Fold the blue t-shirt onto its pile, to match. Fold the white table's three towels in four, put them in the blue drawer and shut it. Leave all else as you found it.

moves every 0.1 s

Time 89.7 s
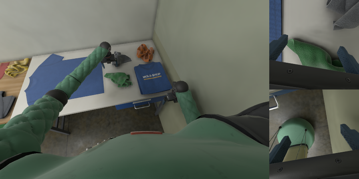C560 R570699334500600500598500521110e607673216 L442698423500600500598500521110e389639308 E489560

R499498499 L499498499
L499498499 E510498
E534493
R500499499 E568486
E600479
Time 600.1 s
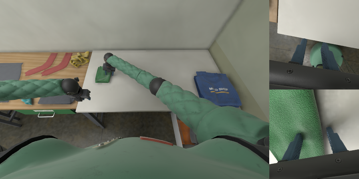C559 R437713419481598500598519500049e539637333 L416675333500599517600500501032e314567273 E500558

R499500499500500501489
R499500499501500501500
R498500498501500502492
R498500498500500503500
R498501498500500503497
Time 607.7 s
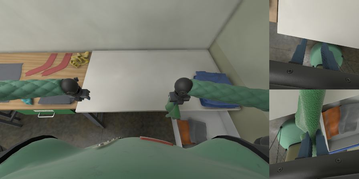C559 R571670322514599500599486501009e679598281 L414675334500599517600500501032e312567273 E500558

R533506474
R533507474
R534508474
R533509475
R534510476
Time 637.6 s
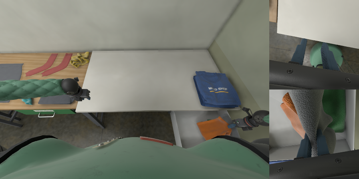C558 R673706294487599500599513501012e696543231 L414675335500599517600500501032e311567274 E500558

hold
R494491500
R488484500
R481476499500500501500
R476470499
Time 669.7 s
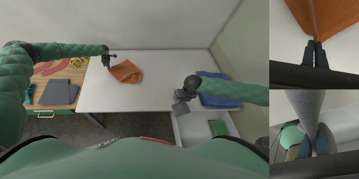C559 R581673326509600500600491501010e685587272 L435704432500600500501500400005e370585342 E500558

R512508463
R513509464
R513510464
R514512465
R515514466
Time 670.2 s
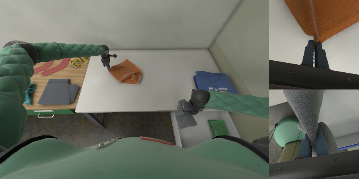C559 R588679309508600500600492501010e690580259 L435704432500600500501500400005e370585343 E500558

R515516469
R515521472
R515525476500500500500
R514529480500500501500
R514531484
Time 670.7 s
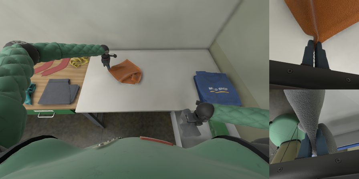C559 R596692296507600499600493501010e692576251 L435704433500600500501500400005e371585343 E500558

R513533485500500501500
R511532488
R509526492500500501500
R506519494e498506505
R503509496
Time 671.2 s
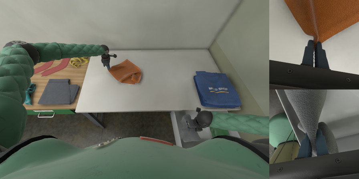C559 R602707292505600499600495501010e692578249 L435704433500600500501500400005e370585343 E500558

R501502499
hold
hold
hold
hold
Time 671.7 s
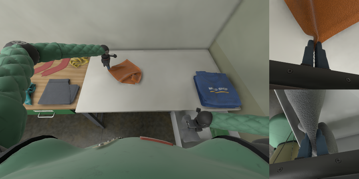C559 R602707292505600499600495501010e692578249 L435704433500600500501500400005e371585343 E500558

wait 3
R501503499501500501500
R503508499501500502500
R507513499501500503500
R509516499500500504500
R511518499500500505500
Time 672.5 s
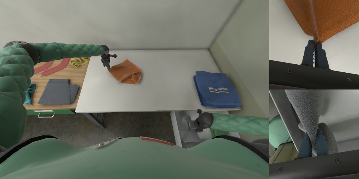C559 R605712292501600500600499501010e692578248 L435704433500600500501500400005e371585343 E500558

R512517499501500506500
R513517499501500506500
R513516499500501506500
R513515499500500506500
R514513499501500507500
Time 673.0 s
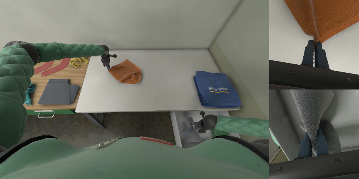C559 R612722292490600500600510501010e692577247 L435704433500600500501500400005e370585343 E500558

R515512499501500508500
R517512499500500509500
R517511499500500509500
R517510499500500508500
R517509499500500508500
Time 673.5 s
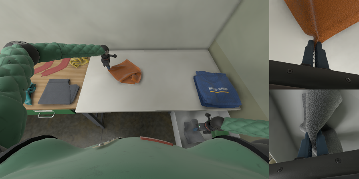C559 R621729292475597500597525501010e693574245 L435704433500600500501500400005e370585343 E500558

R517509499500500509500
R517510499500500509500
R516511499500500509500
R516511499500500509500
R516511498500500509500
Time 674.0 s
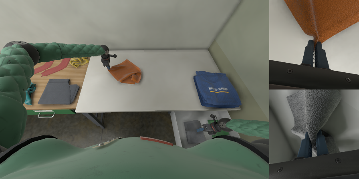C559 R630735292460592500592540501010e693575245 L435704433500600500501500400005e370585343 E500558

R516510499501500509500
R515510499501500509500
R512508499500500508500
R508506500500500506500
R504502500
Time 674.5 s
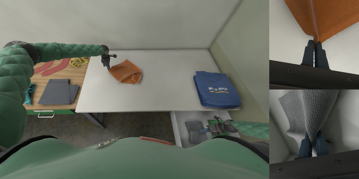C559 R638741292448585500585552501010e692579244 L434704433500600500501500400005e370585343 E500558

hold
hold
R499498499500500501500
hold
hold
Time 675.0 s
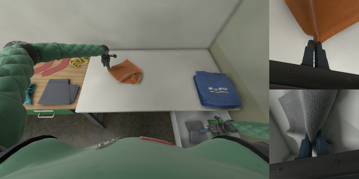C559 R638741292447585500585553501010e692580244 L434704433500600500501500400005e370585343 E500558

R501501499500500501500
R503503499500500502500
R506505499500500503500
R509506499500500504500e497511505
R511506499500500505500
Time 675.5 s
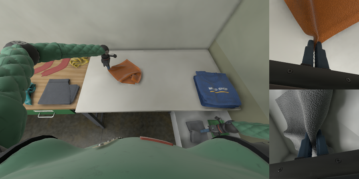C559 R641743292444583500583556500010e691582245 L435704433500600500501500400005e370585343 E500558

R512505500500500505500
R512504498500500503500
R513502499500499502500
R514501499
R514500499500500501500
